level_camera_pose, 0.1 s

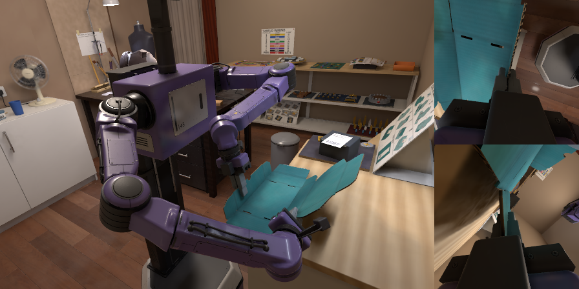R 180 509 564, 38 28 88, -62 -63 46, 8. L 43 512 688, 22 95 -23, -81 31 50, 7. Base. Camera 573, -3 44 90, 100 7 0
R545627391538528588438437546008 L511628422522595477419531550007 B500500500

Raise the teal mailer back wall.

R542628393544526586423462551000 L510631422530593478422538551000
